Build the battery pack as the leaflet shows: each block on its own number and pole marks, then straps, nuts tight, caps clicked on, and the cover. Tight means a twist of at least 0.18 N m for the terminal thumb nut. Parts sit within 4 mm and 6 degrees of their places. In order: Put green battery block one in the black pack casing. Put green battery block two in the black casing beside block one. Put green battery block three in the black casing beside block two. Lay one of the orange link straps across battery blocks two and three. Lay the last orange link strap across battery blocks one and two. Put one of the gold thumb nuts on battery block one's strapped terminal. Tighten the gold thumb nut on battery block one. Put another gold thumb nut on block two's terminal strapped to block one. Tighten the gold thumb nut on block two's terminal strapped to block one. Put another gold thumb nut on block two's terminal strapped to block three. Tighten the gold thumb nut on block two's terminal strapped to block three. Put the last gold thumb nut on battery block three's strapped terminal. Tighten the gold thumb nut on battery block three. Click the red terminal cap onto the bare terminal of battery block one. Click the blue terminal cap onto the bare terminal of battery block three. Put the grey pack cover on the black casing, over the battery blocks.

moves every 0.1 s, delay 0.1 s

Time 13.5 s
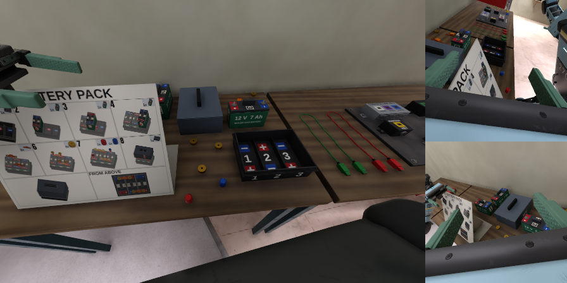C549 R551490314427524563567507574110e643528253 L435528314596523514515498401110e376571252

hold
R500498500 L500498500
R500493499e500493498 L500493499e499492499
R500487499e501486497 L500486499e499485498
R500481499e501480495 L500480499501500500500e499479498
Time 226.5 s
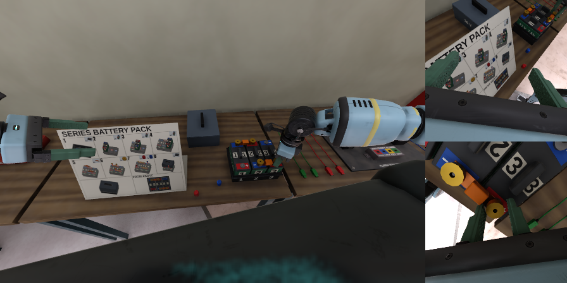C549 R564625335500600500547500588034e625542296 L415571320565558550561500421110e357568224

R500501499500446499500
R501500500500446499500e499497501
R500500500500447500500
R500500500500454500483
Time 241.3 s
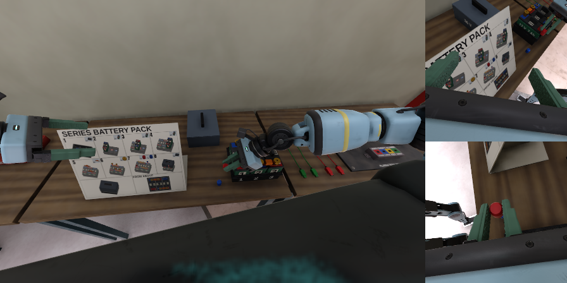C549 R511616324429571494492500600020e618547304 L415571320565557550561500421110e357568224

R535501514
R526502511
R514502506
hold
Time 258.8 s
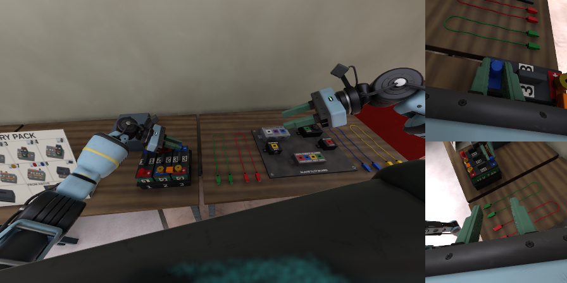C549 R552572338420557518523500597044e641544266 L463624356583555507508500400020e403591277

hold
hold
hold
hold
L501498500500500500514
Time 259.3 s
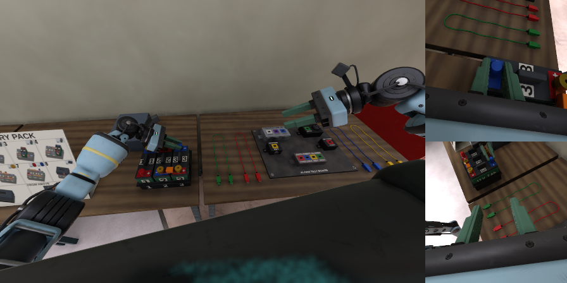C549 R552571338420557518523500597044e641544265 L463624356582557506508500400020e403591276

hold
L501499500
hold
L500500500
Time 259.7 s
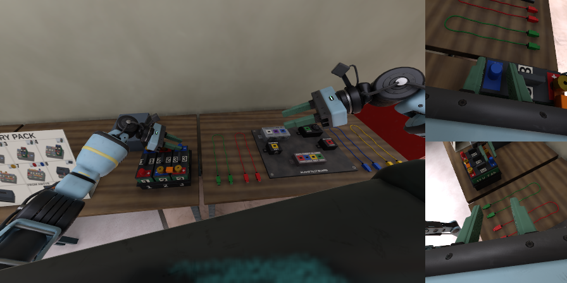C549 R552571338420557519523500597044e641544265 L463623356582557507508500400034e402591277

L499485500
L497471501500499500500
L487473507500492500503
L476484513499484500507
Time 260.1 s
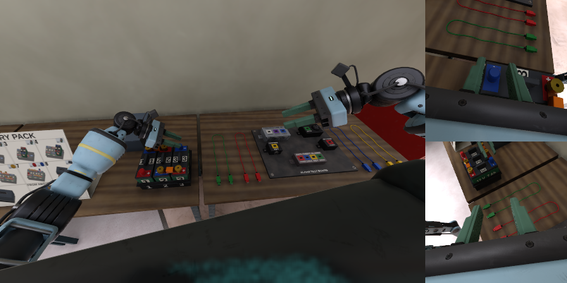C549 R552571338420557518523500597044e641544265 L463616356582557507508500400034e401589277

L470490516499481500500
L469491517500481500504
L469492518500481500500e487501489
L468492518500481500505e489500490
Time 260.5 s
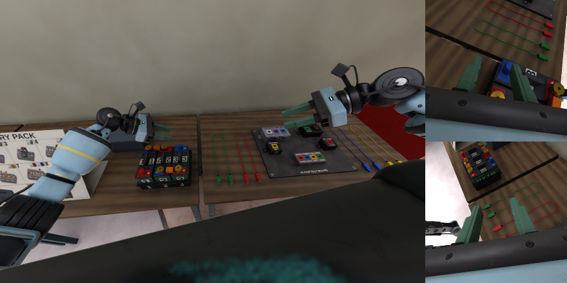C549 R552572338420557518523500597044e641544265 L451610363577558527534500406045e393588273

L468493517500481501500
L467493517500481501505
L467496516500481500500
L467497517500481500504
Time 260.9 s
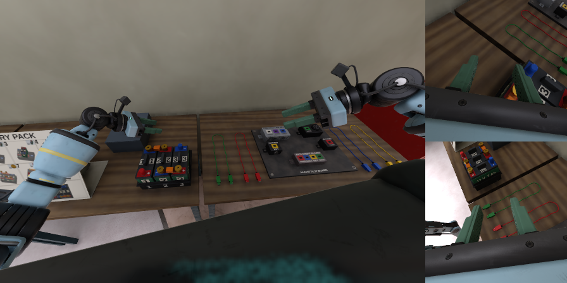C549 R552572338420557518523500597044e641544265 L439608370567558546556500417055e388587269

L467498517500481500500
L466498517500481500505
L465499516500481500500
L466500515499481500500
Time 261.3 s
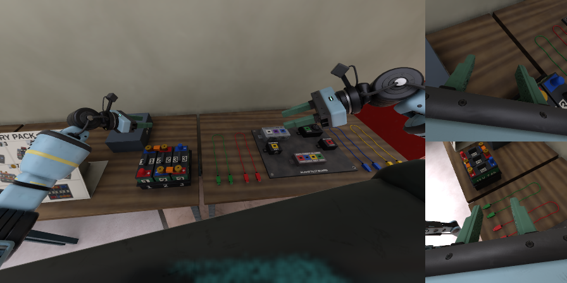C549 R552572338420557518523500597044e641544265 L424606377551559563577500437064e385585267

L466502515499481500500
L466502516500481501500
L466504515500481501500
L466505515500481500500
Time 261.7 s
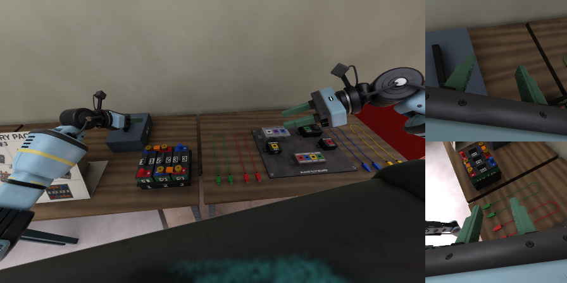C549 R552572338420557518523500597044e641544265 L407607385528559575594500465064e384584267

L466506515500481500500
L466508515499481500500
L466513516499480500500
L469519517500482500500
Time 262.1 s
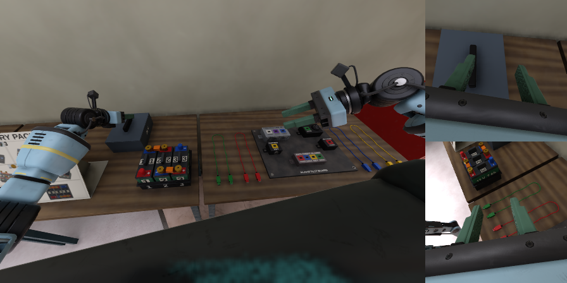C549 R552572338420557518523500597044e641544265 L392609392506560580600500493064e387583271

L480525514500489500500
L493526510
L499517506
L500506502
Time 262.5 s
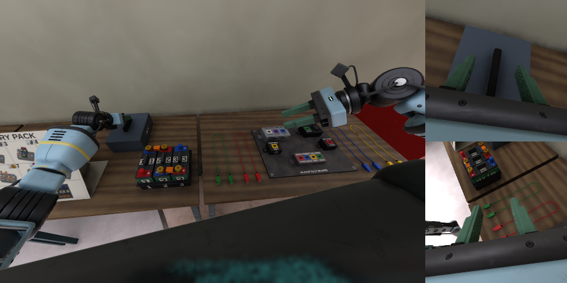C549 R552572338420557518523500597044e641544265 L384619398492560579600500510064e394582277

hold
hold
L501509504500501500476
L502517507500501500470
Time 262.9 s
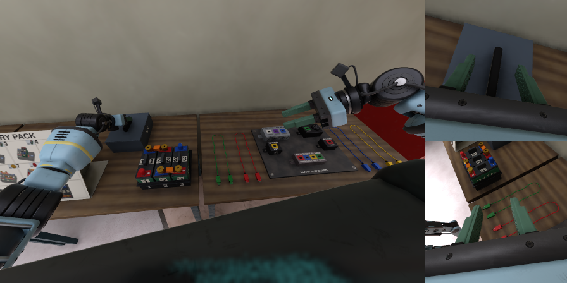C549 R552572338420557518523500597044e641544265 L384620398492560580600500510064e395582278

L502519506
L501517502500500500485
L500513500
L499508500
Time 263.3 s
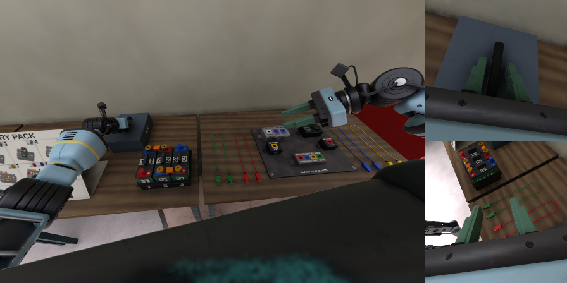C549 R552572338420557518523500597044e641544265 L384627400493560580600500509030e400582281

L499503500
L500501500
L501500500500500500470
hold
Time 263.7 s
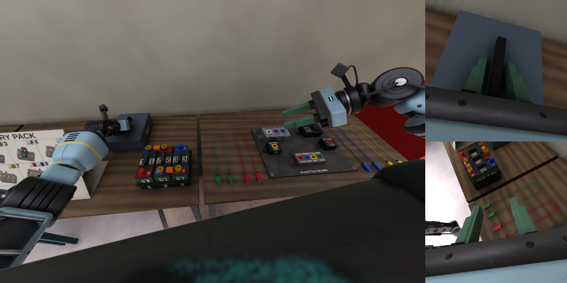C549 R552572338420557518523500597044e641544265 L384630400493560580600500509030e401582282

L500500500
hold
L500499500
L500493500
L500485500
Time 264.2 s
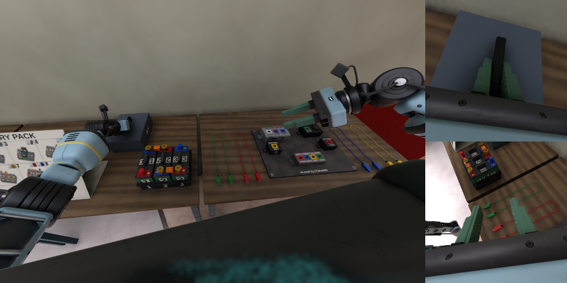C549 R552572338420557518523500597044e641544265 L384630400493560580600500509016e401582282

L500475500
L500468500
L500466500
L500469500
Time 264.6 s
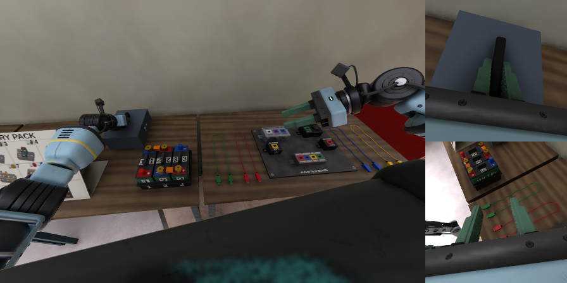C549 R552572338420557518523500597044e641544265 L384623400493560579600500509016e397581280

L500482500
L500493500
hold
hold
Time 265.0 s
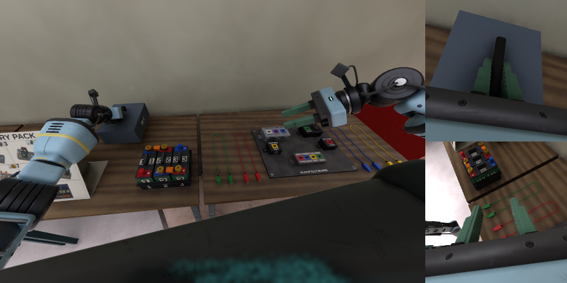C549 R552572338420557518523500597044e641544265 L384612400493560579600500509016e394578280

L510489492500508500500
L520478484500517501500
L523473479501520501500
L525476478501519500500
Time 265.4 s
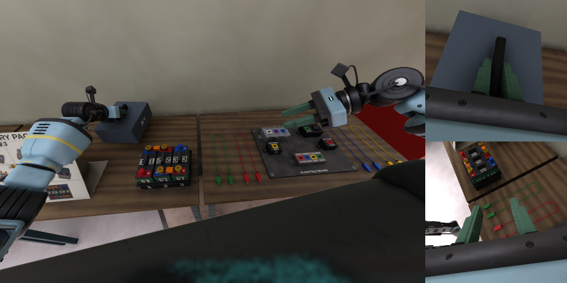C549 R552572338420557518522500597044e641544265 L388608397502560580600500497016e390579276

L526478479500519500500
L527478478500520500500e489500490
L527479477501520500500
L527482476501520500500
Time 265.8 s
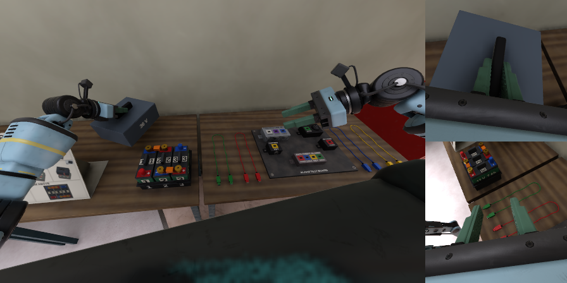C549 R552572338420557518523500597044e641544265 L401597386528560575594500465016e383579270

L527483475500519500500
L529484474500519500500
L529487473500520500500
L529490472500520500500
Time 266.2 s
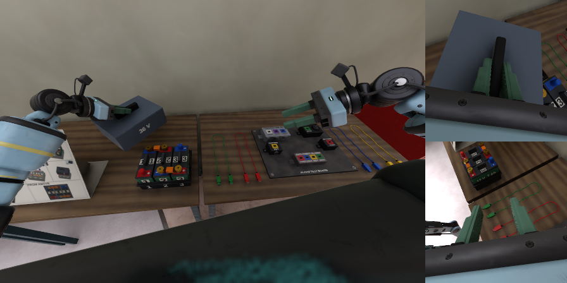C549 R552572338420557518523500597044e641544265 L413590375548560564580500439016e380578267

L530492472500520500500
L530495471500519499500
L529498471500519499500
L529501471500519500500
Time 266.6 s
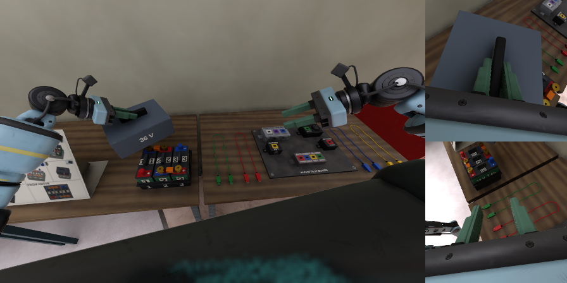C549 R552572338420557518523500597044e641544265 L424587365563560549561500421016e379579265

L529503471501520500500
L528506471500520500500
L527509472500519500500
L527511472500519500500
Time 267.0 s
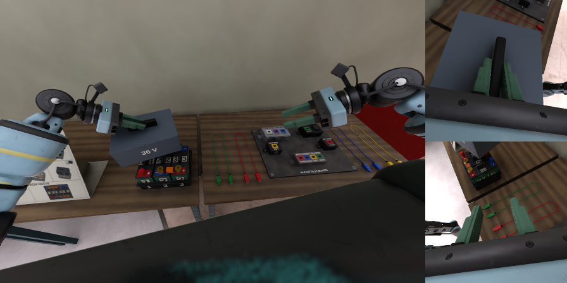C549 R552572338420557518523500597044e641544265 L437589351576560526532500405016e380581265

L524512474500518499500
L520511479500515499500
L511507488500508500500
L504502496500503500500
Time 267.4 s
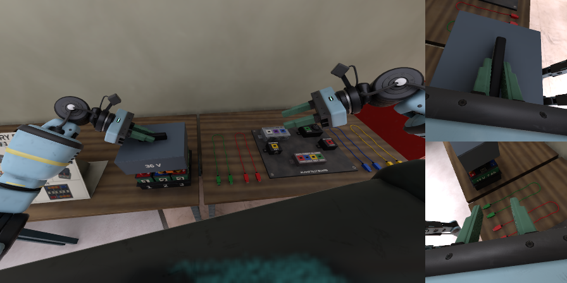C549 R552572338420557518523500597044e641544265 L447594340580559507509500400016e382584265

hold
hold
L500501499
L501505498
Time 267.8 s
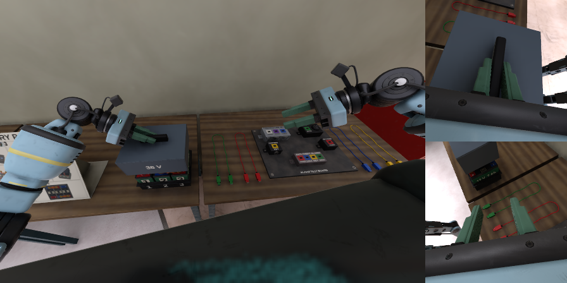C549 R552572338420557518523500597044e641544265 L447595340580559506508500400016e383584266

L501513498
L500520499
L499525500
L500525500
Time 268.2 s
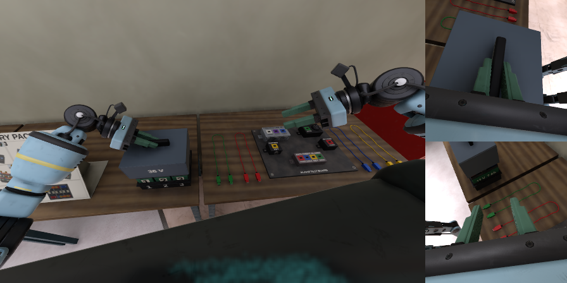C549 R552572338420557518523500597044e641544265 L448602339580559506508500400016e383587264

L500522500
L500517500
L500509500
L500503500
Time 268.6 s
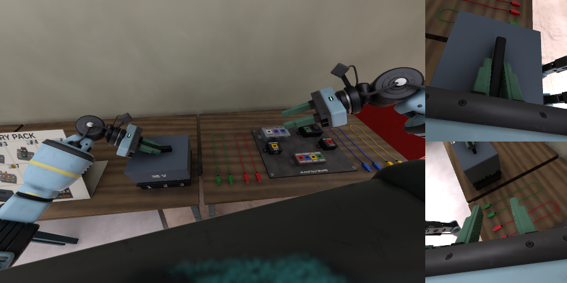C549 R552572338420557518523500597044e641544265 L448611339580559506508500400016e385590262

hold
hold
L496500503497501498500
L493501506495501495500
L495504505496500496500
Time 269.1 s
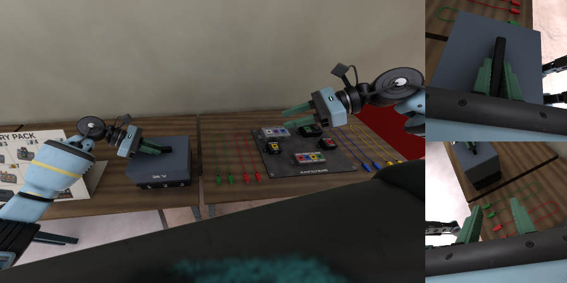C549 R552572338420557518523500597044e641544265 L447611340581559505507498400016e385590263

L499507501
L502505497
L505502496
L505501496502500502500
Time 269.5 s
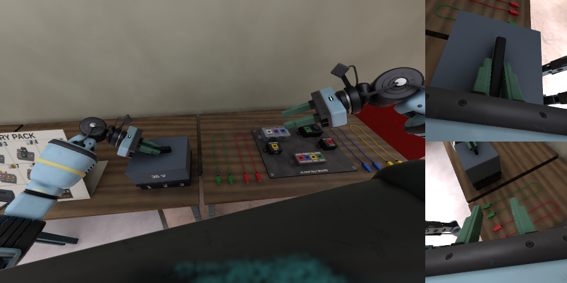C549 R552572338420557518523500597044e641544265 L446614341583556503507494400016e387591264

L504501495504500503500
L502503496503500502500
L501506498502500501500
L500508500
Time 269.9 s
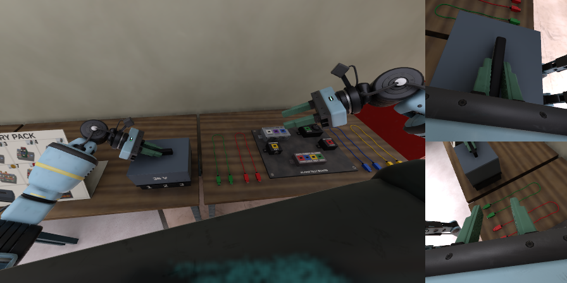C549 R552572338420557518523500597044e641544265 L448615339581559506507499400016e385592262

L500507500
L500503500
hold
hold
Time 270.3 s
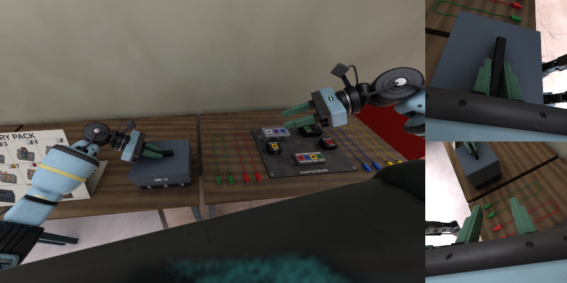C549 R552572338420557518523500597044e641544265 L448617339580559506507500400016e386592261

L500502500500500500529
hold
hold
hold
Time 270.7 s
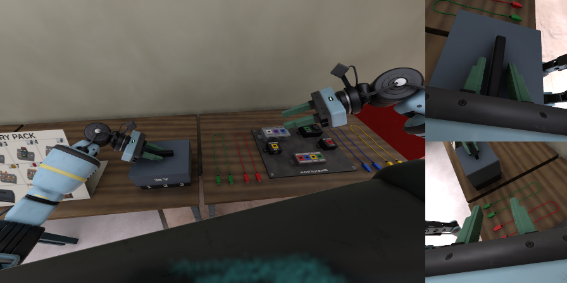C549 R552572338420557518523500597044e641544265 L448618339580559505507499400032e386592262

hold
hold
L500491500
L500475500
L492465499
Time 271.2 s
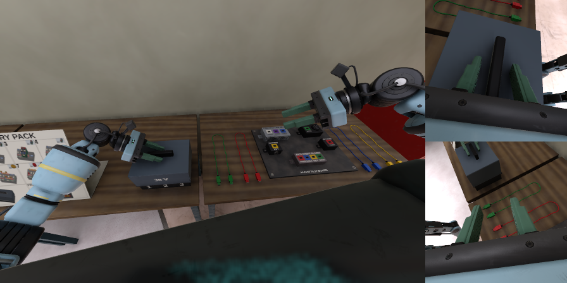C549 R552572338420557518523500597044e641544265 L448617339580559505507500400045e386592262

L479465498
L469467497
L467468498
L472473498
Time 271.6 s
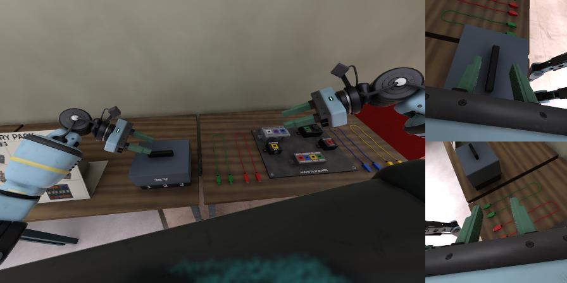C549 R552572338420557518523500597044e641544265 L440602339580559506507500400045e380586262

L478478498
L486486499
L494494500
hold
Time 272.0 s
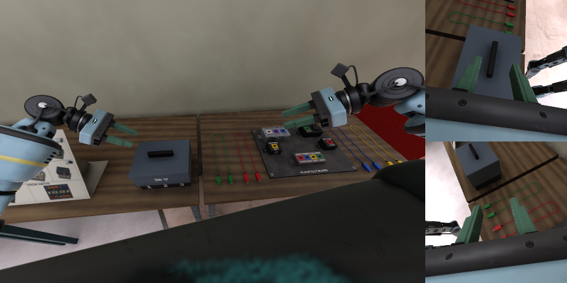C549 R552572338420557518523500597044e641544265 L430592338580559506507500400045e376580261

hold
hold
hold
hold
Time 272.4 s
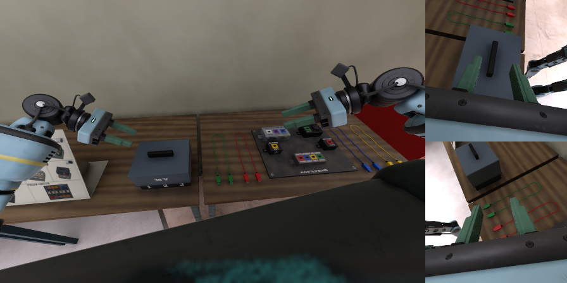C549 R552572338420557518523500597044e641544265 L430592338580559506507500400045e376580261

hold
hold
hold
hold
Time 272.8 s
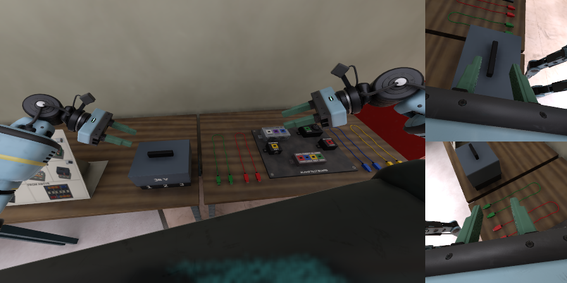C549 R552572338420557518523500597044e641544265 L430592338580559506507500400045e377580261

done
